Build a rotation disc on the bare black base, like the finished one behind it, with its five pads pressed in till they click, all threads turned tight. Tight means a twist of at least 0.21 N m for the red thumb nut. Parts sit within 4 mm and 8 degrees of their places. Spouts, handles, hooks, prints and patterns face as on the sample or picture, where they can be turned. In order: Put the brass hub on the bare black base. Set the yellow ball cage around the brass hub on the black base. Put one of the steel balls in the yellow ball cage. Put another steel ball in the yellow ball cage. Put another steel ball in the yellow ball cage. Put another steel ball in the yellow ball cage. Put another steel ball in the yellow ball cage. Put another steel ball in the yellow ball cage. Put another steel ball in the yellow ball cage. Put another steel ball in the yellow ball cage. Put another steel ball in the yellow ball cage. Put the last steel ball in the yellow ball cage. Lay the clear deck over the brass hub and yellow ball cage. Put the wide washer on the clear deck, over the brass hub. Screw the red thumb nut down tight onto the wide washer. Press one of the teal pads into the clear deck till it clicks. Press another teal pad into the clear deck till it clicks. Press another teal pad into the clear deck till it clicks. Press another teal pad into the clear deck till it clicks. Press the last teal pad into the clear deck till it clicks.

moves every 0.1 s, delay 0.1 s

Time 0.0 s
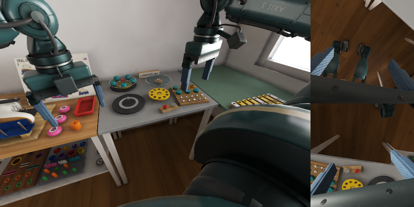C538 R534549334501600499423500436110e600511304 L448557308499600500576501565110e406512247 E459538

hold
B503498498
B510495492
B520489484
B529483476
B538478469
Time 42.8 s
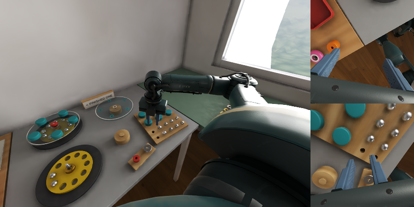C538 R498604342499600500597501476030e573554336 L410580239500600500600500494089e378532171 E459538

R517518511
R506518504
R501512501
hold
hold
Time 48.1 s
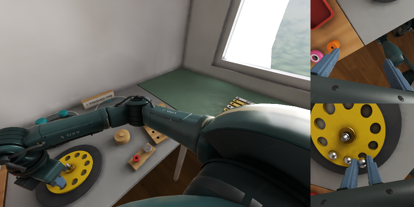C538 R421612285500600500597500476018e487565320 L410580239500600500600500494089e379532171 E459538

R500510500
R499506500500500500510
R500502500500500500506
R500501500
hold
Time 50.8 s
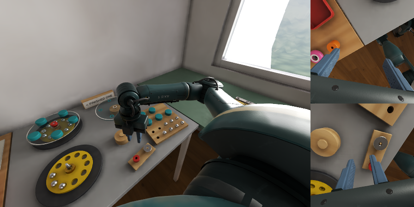C538 R482604321500600499597500476030e554560342 L410580239500600500600500494089e379532171 E459538

R547500529
R546501528501500500500
R541506525
R533511521
R520516513
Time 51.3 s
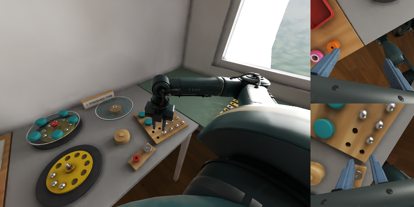C538 R505604335500600500597500476030e582552332 L410580239500600500600500494089e378532171 E459538

R509518505
R502512501
hold
R500500500
hold
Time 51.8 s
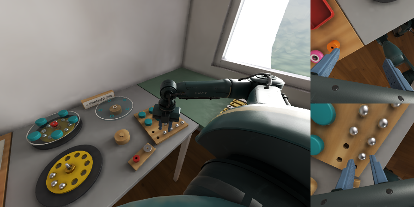C538 R512611339500600500597500476030e586551329 L410580239500600500600500494089e379532171 E459538

R500502500
R500510501
R500518501
R500518500
R500512500
R500505500
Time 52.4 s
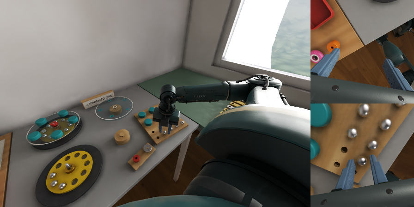C538 R512616339500600499597500476030e586552329 L410580239500600500600500494089e379532171 E459538

hold
R500500500
R500500500500499500484
hold
hold
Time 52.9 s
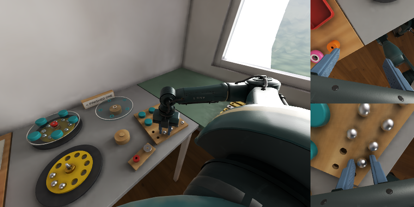C538 R512619339500600500597500477025e586553329 L410580239500600500600500494089e379532171 E459538

hold
hold
hold
R500489500500500500495
R499477500
R498470499
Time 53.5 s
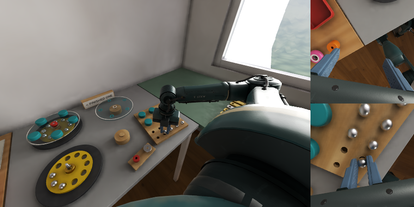C538 R512615339500600500597500477018e586552329 L410580239500600500600500494089e378532171 E459538

R495470497e497494503
R485476491e485497510
R472483483e475506516
R462492476500501500500e463513520
R458499472e454516520
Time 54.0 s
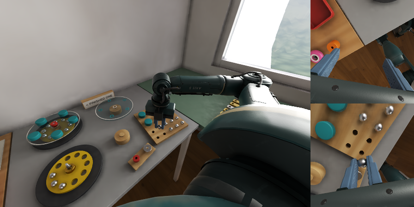C538 R503603334500600500597500477018e580551333 L410580239500600500600500494089e379532171 E459538

R456501472e450514519
R454500471e446512516
R455500472e445512511
R456500472
R455501471
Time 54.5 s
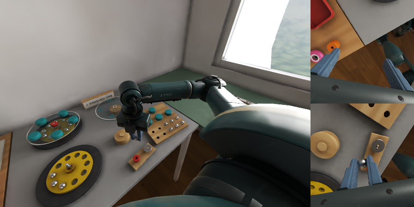C538 R482603321500600500597500476018e553559342 L410580239500600500600500494089e379532171 E459538

R455500471
R455500471
R456500472
R456500472
R455500472
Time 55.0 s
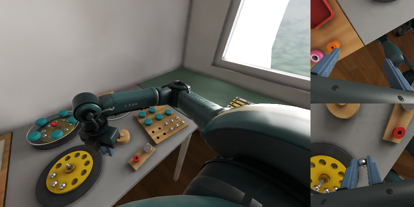C538 R455603304501600500597499476018e522563340 L410580239500600500600500494089e378532171 E459538

R455500472
R457501473
R463507476
R470513481
R483517490
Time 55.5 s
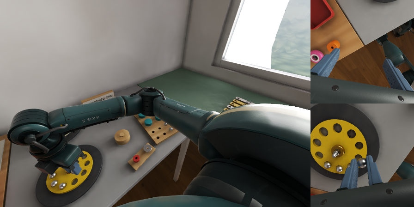C538 R432605290501600501597499476018e497563329 L410580239500600500600500494089e379532171 E459538

R493518496
R499512499
hold
hold
hold
R501509500
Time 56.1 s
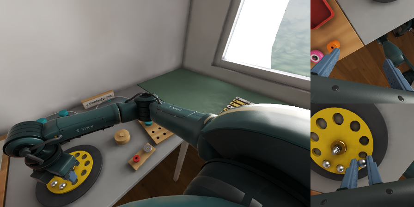C538 R429611288500600500597500476018e493565325 L410580239500600500600500494089e379532171 E459538

R501518500
R501518500
R500512500500500500510
R500506500500500500506
hold
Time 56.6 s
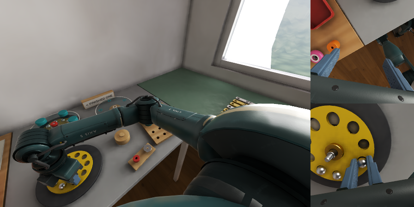C538 R429617288500600500597500476018e494568325 L410580239500600500600500494089e379532171 E459538

hold
hold
hold
R500489500
R500478500
R503472502
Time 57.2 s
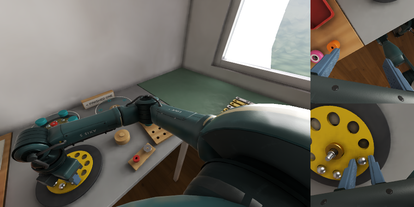C538 R429615288500600500597500476024e494568325 L410580239500600500600500494089e379532171 E459538

R507473506500500500506
R518480515
R529488523
R536495528
R539498530
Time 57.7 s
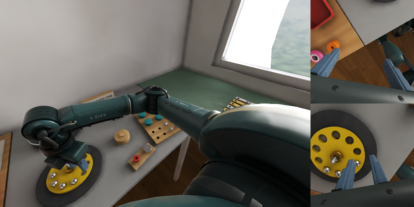C538 R439604295500600500597500476030e501563331 L410580239500600500600500494089e379532171 E459538

R541500531
R540500532
R540500532
R540501532
R540501532
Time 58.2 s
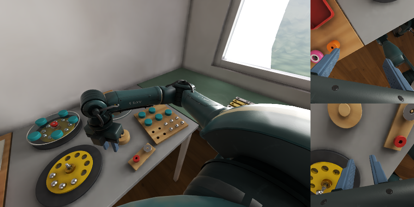C538 R459604310500600500597500476030e526563341 L410580239500600500600500494089e379532171 E459538

R540500531
R541500532
R540500532
R540500531
R540499532
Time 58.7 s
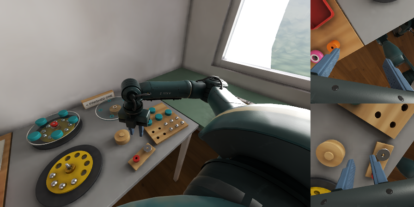C538 R481604327500600500597500476030e554559342 L410580239500600500600500494089e378532171 E459538

R541500532
R541500532
R540500532
R539501531501500499500
R534507526
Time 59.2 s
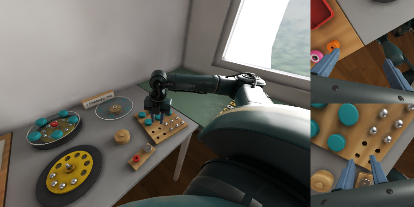C538 R503604344500600499597500476030e577553334 L410580239500600500600500494089e378532171 E459538

R527513521
R516517512
R506517505
R501511501
hold
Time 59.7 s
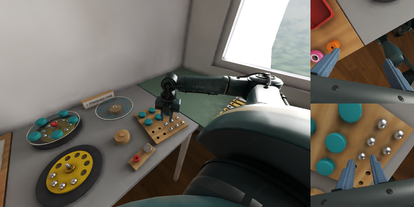C538 R515611353500600500597500476030e586551329 L410580239500600500600500494089e379532171 E459538

R500500500
hold
R500502500
R499510500
R499518500
R499517500
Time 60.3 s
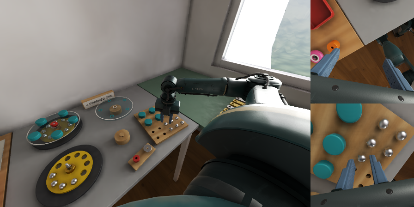C538 R515613354500600500597500476030e585551329 L410580239500600500600500494089e378532171 E459538

R500512500
R500506500
hold
hold
R500500500500499500484
hold
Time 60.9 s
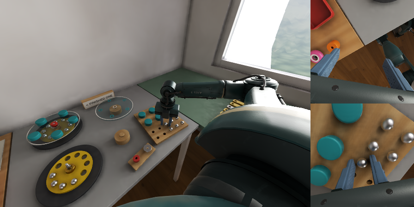C538 R514619354500600500597500476030e585553330 L410580239500600500600500494089e378532171 E459538

R500500500500500500500
hold
hold
hold
R500488500500500500495
R500476500
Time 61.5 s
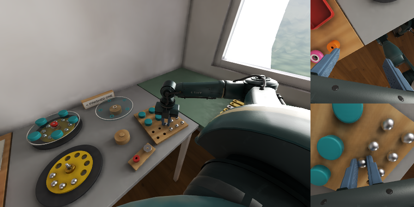C538 R514619354500600500597500476018e585553330 L410580239500600500600500494089e379532171 E459538

R498470499
R495469496
R485475489e491496507
R473483481
R463492474
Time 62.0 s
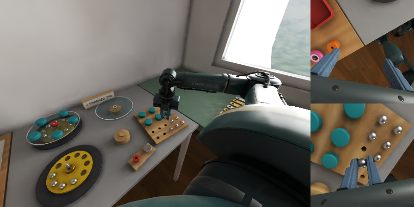C538 R513606352500600500597500476018e584550331 L410580239500600500600500494089e378532171 E459538

R458498469499500500500
R456500468
R456500468
R456500467
R457500468
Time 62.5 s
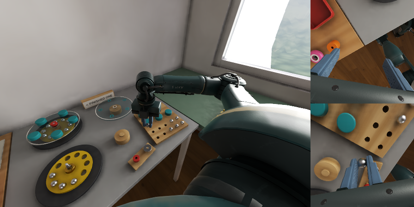C538 R489602336501600500597499477018e564556340 L410580239500600500600500494089e378532171 E459538

R457500468499501501500e451507506
R457500468e450505503
R457500468
R457500468
R456500468
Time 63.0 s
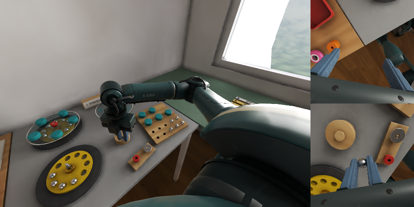C538 R468603320500600500597499476018e536560343 L410580239500600500600500494089e378532171 E459538

R457500469
R457499468
R459501469
R464507473
R471512478
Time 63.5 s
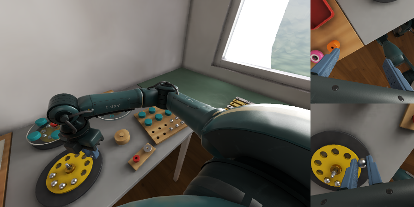C538 R442603301501600500597499476018e508562335 L410580239500600500600500494089e379532171 E459538

R483517487
R493518495
R498511500
R500504500
hold
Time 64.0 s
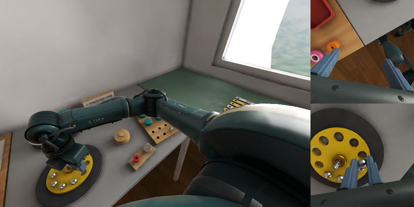C538 R434610295500600500597500476018e500565330 L410580239500600500600500494089e378532171 E459538

hold
R500506500
R500513500
R500515500
R500513500
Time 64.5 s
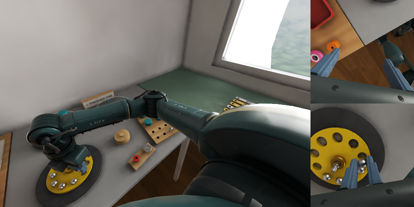C538 R434613295500600500597500476018e500566330 L410580239500600500600500494089e379532171 E459538

R500510500
R500506500500499500510
R500503500500500500506
hold
hold
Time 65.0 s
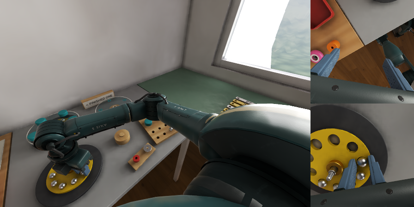C538 R434617295500600500597500476025e500568329 L410580239500600500600500494089e379532171 E459538

hold
hold
R500489500
R500478500
R504472502
R509472506500500500506
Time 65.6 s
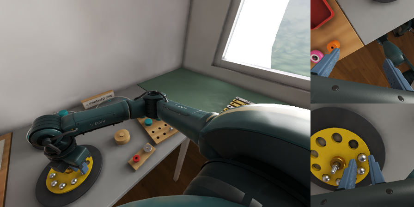C538 R434613295500600500597500476024e500566330 L410580239500600500600500494089e379532171 E459538

R521480513
R533489520
R542496525
R544499526
R545500526
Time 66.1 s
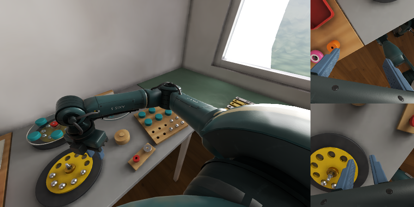C538 R450604305500600500597500476030e513563337 L410580239500600500600500494089e379532171 E459538

R545500526
R544500526
R544500527
R545500527
R545500527501499500500
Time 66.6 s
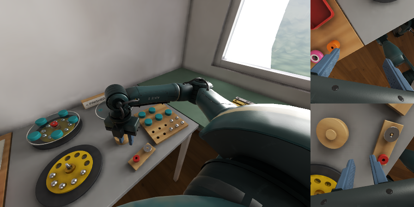C538 R472604317499600500597500476030e542561342 L410580239500600500600500494089e379532171 E459538

R544501527
R545500527
R545500526500500499500
R545500526
R545500527
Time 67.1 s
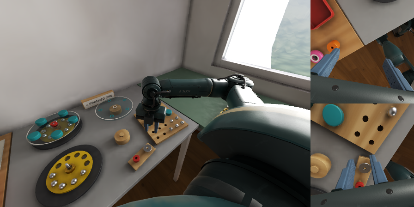C538 R499604333499600500597501477030e571555337 L410580239500600500600500494089e379532171 E459538

R544501527
R539506524
R531512519
R519516511
R508517504
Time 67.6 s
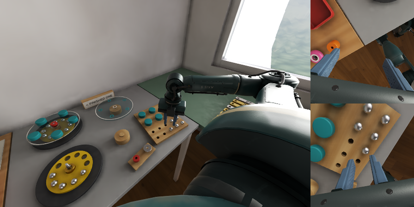C538 R519608345499600500597501477030e591547325 L410580239500600500600500494089e378532171 E459538

R503511501
hold
R500500500
hold
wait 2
R500510499
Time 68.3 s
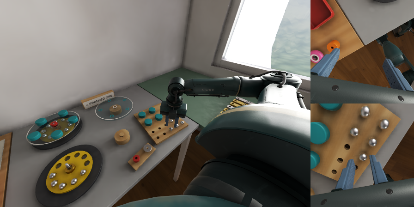C538 R520611345500600500597500477030e592547324 L410580239500600500600500494089e379532171 E459538

R500520498
R500519499
R500512499
R500505500
hold
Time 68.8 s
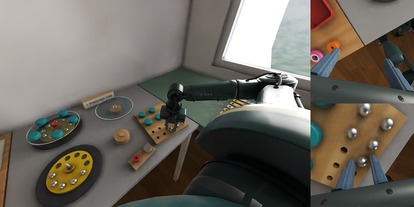C538 R520618345500600500597500477030e591549325 L410580239500600500600500494089e379532171 E459538

hold
R500500500500500500484
hold
hold
hold
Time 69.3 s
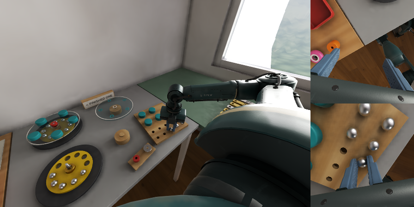C538 R520619345500600500597500476019e591549325 L410580239500600500600500494089e379532171 E459538

hold
R500500500500500500495
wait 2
R500489500
R500478500
R498471499
R495470497
R484475493
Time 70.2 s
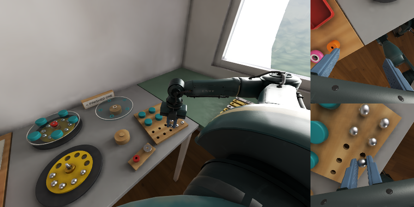C538 R520611344499600500597501477018e592547324 L410580239500600500600500494089e378532171 E459538

R472483487e479507517
R461492481e467511523
R455497478
R453501477
R452501477
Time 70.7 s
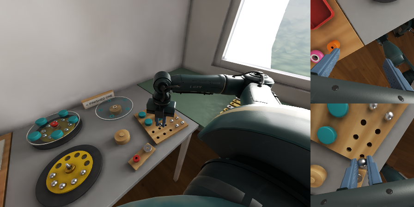C538 R504603337500600500597500477018e579552334 L410580239500600500600500494089e379532171 E459538

R452500477
R453500477
R454501477
R453501477e446506505
R453500477
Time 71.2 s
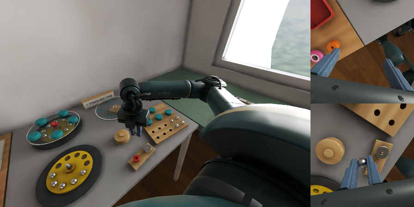C538 R478603325500600500597500477018e550560342 L410580239500600500600500494089e378532171 E459538

R453500477
R453500477
R453500477
R453500477
R455501478
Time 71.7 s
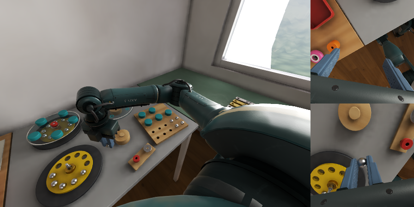C538 R455603314501600501597499477018e521562340 L410580239500600500600500494089e378532171 E459538

R461507481
R469513485
R482517492
R493518497
R499512499
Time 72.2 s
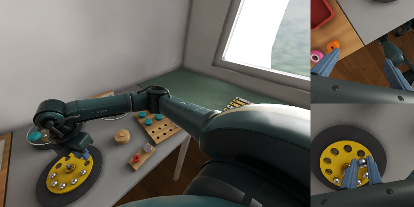C538 R434607304501600501597500477018e502563332 L410580239500600500600500494089e379532171 E459538

hold
hold
R500509501
R499517502
R499516501
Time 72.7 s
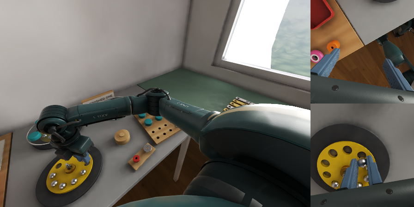C538 R433613304500600501597500477018e502566331 L410580239500600500600500494089e378532171 E459538

R500511500500500500510
R500505500500500500506
R500502500
hold
hold
